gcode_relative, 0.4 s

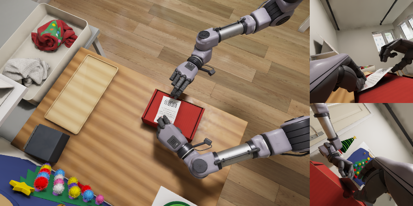R 492 -105 107, 75 44 -49, 35 35 87, 31, tips 14 20 125, 22 67 125, 5 67 125, -11 40 66, -27 38 59. L 567 -31 85, 4 -77 -63, -49 54 -69, 0, tips 14 -46 122, 21 -50 126, 5 -49 125, -12 -43 56, -28 -40 50. Base. Camera 652 173 890, -8 -33 -94, -94 34 -3

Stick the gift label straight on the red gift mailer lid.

T1 G91 G1 X-3.6 Y-2.2 Z1.5 A0.0 B0.0 C0.0 S25.8
T1 M100 (thumb) 1.1 3.5 -0.7
